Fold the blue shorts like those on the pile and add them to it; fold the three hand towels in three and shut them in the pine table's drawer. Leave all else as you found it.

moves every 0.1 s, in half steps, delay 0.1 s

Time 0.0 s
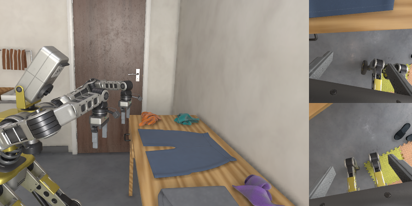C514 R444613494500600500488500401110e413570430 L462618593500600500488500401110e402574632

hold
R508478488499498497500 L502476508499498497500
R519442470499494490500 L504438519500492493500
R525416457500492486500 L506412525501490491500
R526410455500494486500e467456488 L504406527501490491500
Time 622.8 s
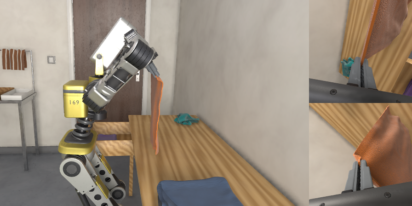C514 R506539533558581509424550543004e487511459 L497540593558581508420558487003e457520656

hold
hold
hold
hold
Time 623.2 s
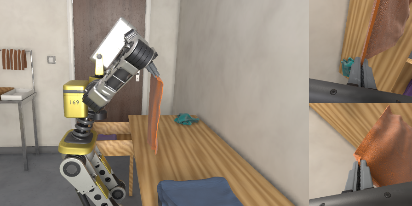C514 R506539533558581509424550543004e487511459 L497540593558581508420558487003e457520656

hold
hold
hold
hold
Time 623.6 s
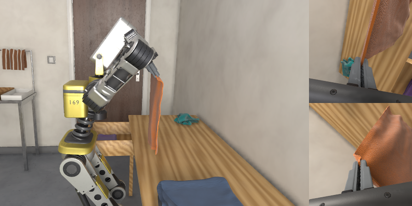C514 R506539533558581509424550543004e487511459 L497540593558581508420558487003e457520656

hold
hold
hold
hold
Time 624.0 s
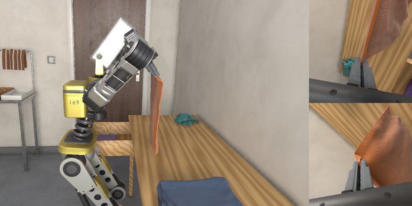C514 R506539533558581509424550543004e487511459 L497540593558581508420558487003e457520656

hold
hold
hold
hold
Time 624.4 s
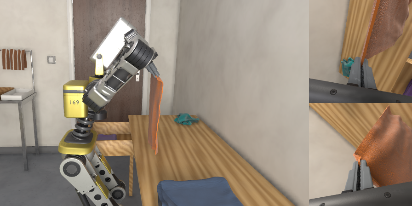C514 R506539533558581509424550543004e487511459 L497540593558581508420558487003e457520656

hold
hold
hold
hold
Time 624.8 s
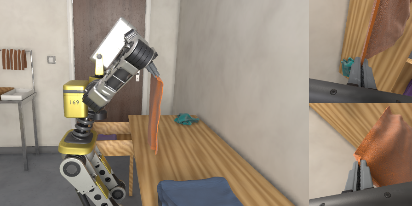C514 R506539533558581509424550543004e487511459 L497540593558581508420558487003e457520656

hold
hold
hold
hold
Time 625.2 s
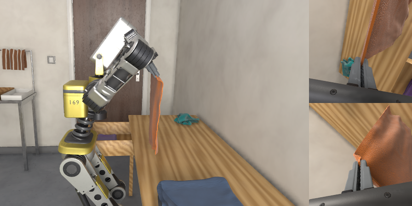C514 R506539533558581509424550543004e487511459 L497540593558581508420558487003e457520656

hold
R489506498499498497500 L491504499501500498500
R482510495 L481510497503500495500e482492503
R477512495500498496500 L475512498e473490504
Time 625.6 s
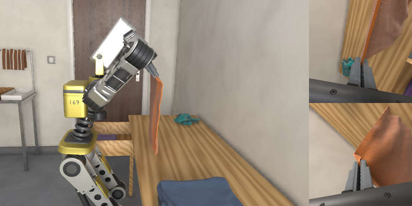C514 R504541532559580509425551542004e487511458 L495541593559580509421560488003e456519656

R482512495500498496500 L481512500502500497500e478492505
R513514501 L514516504
R548518507 L548518507
R567520510499500502500 L567520510
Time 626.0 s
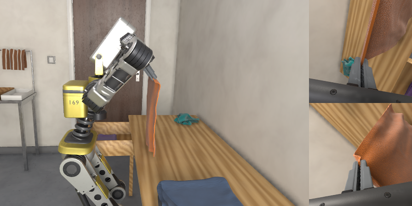C514 R507544533560579510425552542004e488513457 L497544593560579510422561488003e455520657

R570520509499500502500 L569520511499500502500
R567518510499500502500 L566518511
R567518510499500502500 L566518511502500501500
R567518510499500502500e518516509 L566518511502500501500e519512496
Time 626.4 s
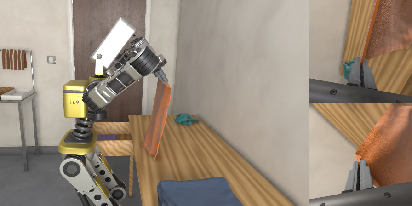C514 R521548535559580509424550542004e494518459 L512548596559580509420559488003e461525657

R568520508499500502500e518516509 L567520510e519512496
R560528507e518518509 L558526509500500500500e518516497
R552536507499500502500 L551534509499500502500e516518501
R548538507 L548538510
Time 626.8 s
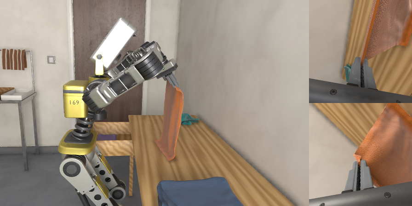C514 R534554537557581509424549542004e498521461 L524554597557581509420558488003e465528656

R548538507 L547540508502500501500
R549540505499500502500 L547540508502500501500e525528497
R549540505 L548538507
R548540507499500502500 L548538507499500502500
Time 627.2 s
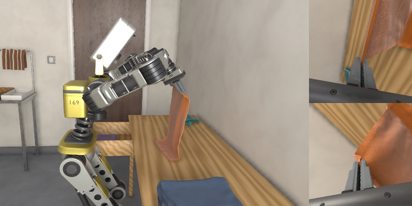C514 R544562538556582509423548541004e502526463 L534562599557582509419557488003e469533656

R548540507 L547540508
R549540505499500502500 L547540508
R546540506 L547540508502500501500
R544542505 L545542507
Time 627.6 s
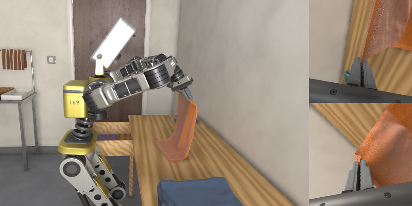C514 R553570540555583509422547541004e505531465 L544571601555583509418556488003e474537654

R544546505499500502500 L545546507499500502500
R544548505 L544548509
R544550505 L544550509
R544550505499500502500 L543550506502500501500e520516487
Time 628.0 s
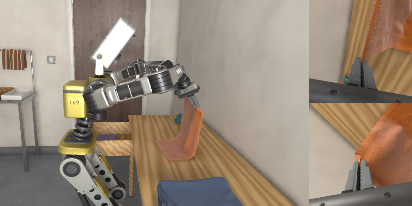C514 R564582541554584508422547541004e509537469 L555582602554584508417555487003e478542653

R544548505 L543548506e519512486
R544548505 L542548508501500503500
R543550506499498502500 L544548509
R544550505 L544550509
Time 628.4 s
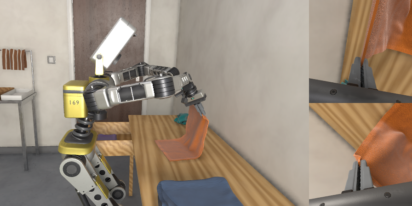C514 R572591543553584508421546541004e512543473 L563591603553584508416553488003e482546649

R542546505499500502500 L541546507500498500500
R525528502 L526528504
R510510499
hold
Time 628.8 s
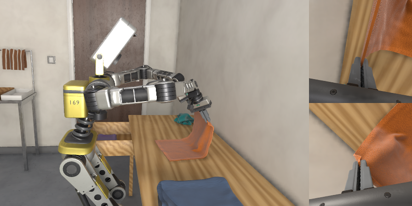C514 R578597544552585508421545541004e513547476 L568597604553585509416553487003e485549647

hold
hold
hold
hold
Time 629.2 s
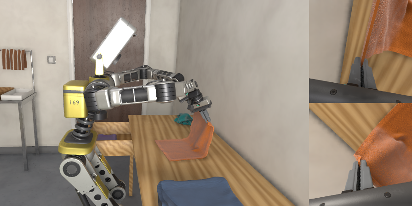C514 R578597544553585508421545541004e513547476 L568597604553584509417553487003e485549647

hold
hold
hold
hold
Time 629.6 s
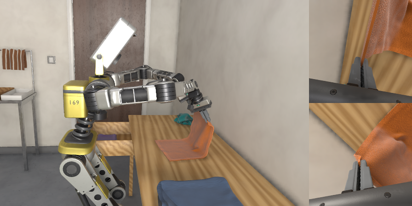C514 R578597544553585508421545541004e513547476 L568597604553585509417553487003e485549647

hold
hold
hold
hold
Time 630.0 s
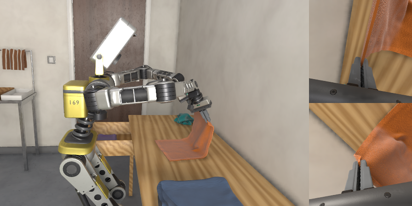C514 R578597544553585508421545541004e513547476 L568597604553585509417553487003e485549647

hold
hold
hold
hold
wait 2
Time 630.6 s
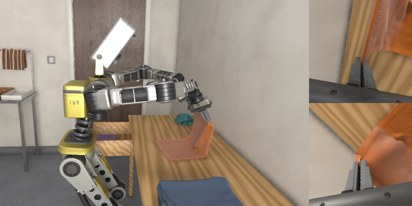C514 R578597544553585508421545541004e513547476 L568597604553585509417553487003e485549647

hold
hold
hold
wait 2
R513512501500498500500 L510512504
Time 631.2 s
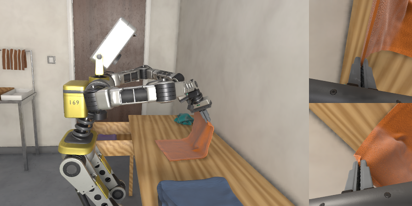C514 R578597544553585508421545541004e513547476 L568597604553585509417553487003e485549647

R528522504501496498500 L520524506500498500500
R536530504501496498500 L526530504500496500500
R535530505500496500500 L526528504501494498500
R535528505500496500500 L525528506501494498500
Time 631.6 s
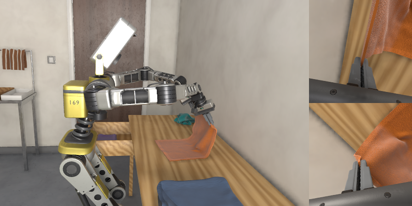C514 R584603545553584510420545539004e515551480 L573603605553584510417554485003e488552645

R535528505501496498500 L525528506
R535528505501494498500 L525528506500496500500
R536528504 L525530506501494498500
R530532505498496499500 L518532505501494498500
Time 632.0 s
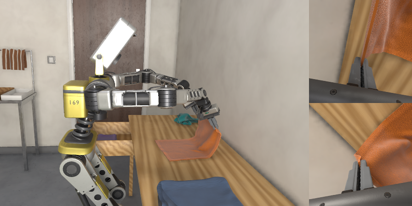C514 R591608546553584512419545537004e516556485 L578609606553584512418554482003e490555641

R523536505498494499500 L512536503500494500500
R519538503 L510536504500494500500
R515538502500496500500 L505538503e505510492
R494536498 L488534500500498500500
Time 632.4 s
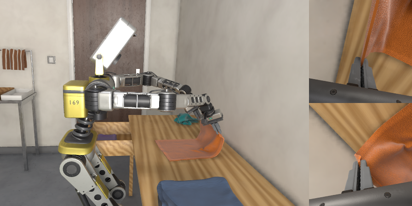C514 R596616547552584514418546534004e516561489 L580617607553584513418554480003e492559639

R473530494500498500500 L469530497499498502500
R461530490499500502500 L461530494
R461530490498500503500 L462530492501498503500
R463532491 L464530494500498504500
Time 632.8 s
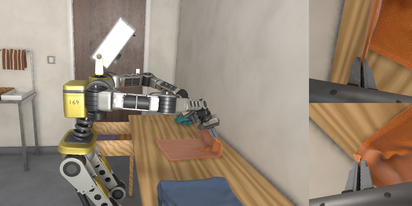C514 R589623546552585514417545533004e516562483 L573623605552585513418553479003e490561642

R466530490498500503500 L465528495
R468530491500500504500e497500482 L468530494498500503500
R468530491 L468530494
R468530491498500503500 L468530494500500504500
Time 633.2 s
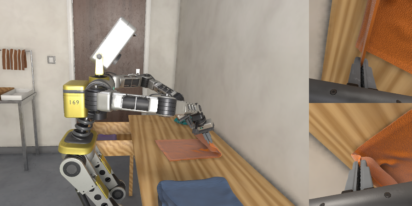C514 R582629544550586514416543533004e515563479 L566629603550586512417551479003e488563644

R468530491498502503500 L470530495
R472530492 L474528496
R475530491 L477528495
R477528492 L480526494500502500500
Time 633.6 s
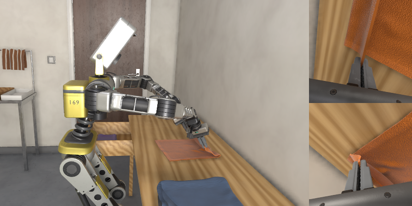C514 R575636542549586512416543534004e514565476 L560636602549587512416550479003e487566646

R478528493 L479528496
R478528493 L479528496
R478528493 L481526497
R483524494498502503500 L485522498501500503500e501502498
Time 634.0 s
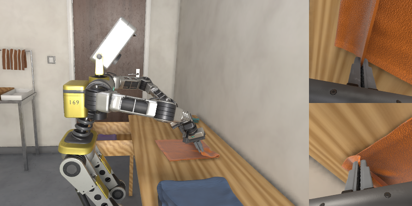C514 R571641541549586512416543534004e514567474 L556641601549587512416550480003e486569647

R489518495500502504500 L489518498500500504500
R490516496498500506500 L489518498498500506500
R490516496 L489516498
R494512498 L496510500
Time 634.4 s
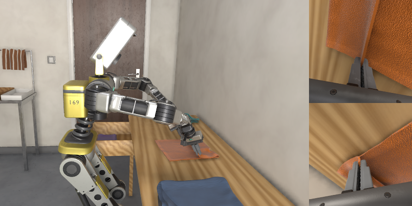C514 R568645541546588512415540534004e514569474 L554645600546588511414548480003e486569646

R498504499499500502500
R501500498
hold
L499500502501498503500
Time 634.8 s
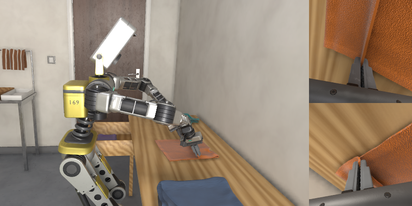C514 R568645540546588511415540534004e514569474 L553646600546588511414547480003e486570646

R504500500500498500500 L500500504501496503500
R510500504500496500500 L501498506499496502500
R511500505500496500500 L501500506500494500500
R511500505500496500519 L502500508500494500519
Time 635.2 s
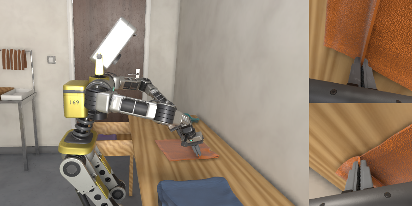C514 R570645541545588512414540532004e514570475 L554645601545588512415547477003e486570646

L500500504
R500498504500498500512 L497496501499498502527
R493494503 L495492497
R490488501 L490490496
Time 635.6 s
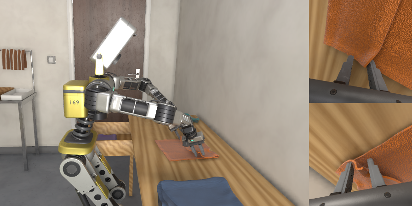C514 R570645541545588513414540531030e514569475 L553644601544589513415546475030e486569646

R488488497 L488488497
R488486497500500500504 L488486497500500500504
R483480494498496503500 L484478495
R475470494495494504500 L478470493500500504500
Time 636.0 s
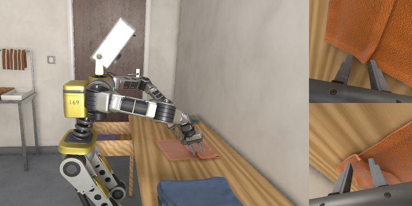C514 R567642541544589513413539530034e514567473 L550641601544589513415546475034e485568648

R474466493495492504500 L474466493
R474468493493490503506 L474468493498500506506
R478466493491484506500 L478466493496500510500
R482464495488478511500 L483464494496500514500
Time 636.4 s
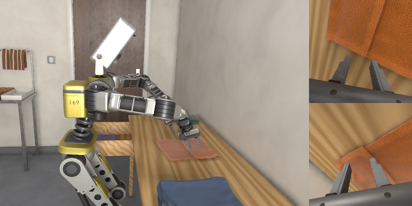C514 R562634539541591512410538520040e513562469 L545634599540591511412541475040e484564650

R486462496487474513500 L486462496498500515500
R486462496487474513500e499466502 L486462496498500515500
R486462496485474512500e499478502 L486460496496500514500e500474500
R486464496486476510500e500474507 L486464496496500514500e500474500
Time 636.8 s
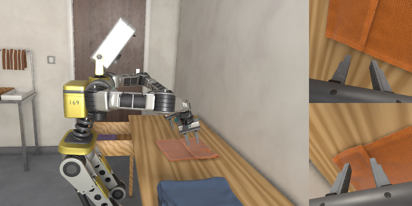C514 R558626538530595509405530499040e513556469 L542626598530595509409531474040e483559650

R492478497493486507500 L492478497496500510500
R498492499
R500500500499500502500
hold
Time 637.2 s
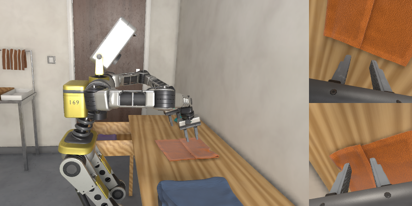C514 R557623538526596508404527491040e513553470 L541623598526596507407527473040e483557650

hold
R467520496497492505500 L468520491500502504500
R434540489494484510500 L434540484498506511500
R420546485492482512500 L419546482499506513500
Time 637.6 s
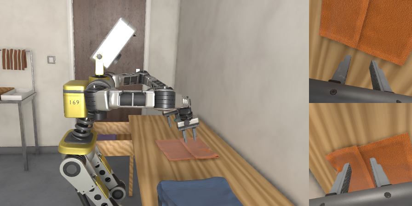C514 R550627537522597507404523485040e512555468 L534627596522597506406523475040e482559652

R419544486494482513500 L419544482499506513500
R419546486494482513500 L421546483497506512500
R426544486494482510500 L425544483497506512500e492514509
R452538490496488507500 L452538490497504508500
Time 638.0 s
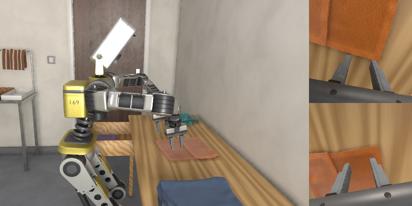C514 R534636533514599504405514471040e511558464 L517637592514599503403514479040e480563654

R479534496 L480534494
R494532498 L494532498
R497532498 L497530498
R496530500 L496530500
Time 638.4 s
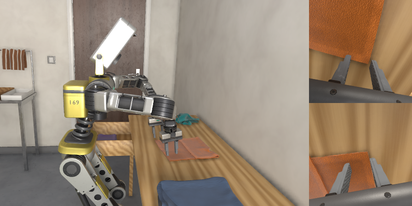C514 R530644533512599504406513469040e512562465 L514644591512599503403513480040e480567653

R496528500 L496528500
R498518499 L496518500
hold
hold
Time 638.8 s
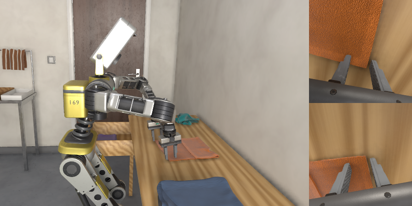C514 R530648533512599504406513469040e512564465 L513648591512599503403513480040e481569653

hold
R500500500 L500502500
R500504500 L500504500
R500506500 L501506498
R500506500 L503506499
R500506500 L502506501
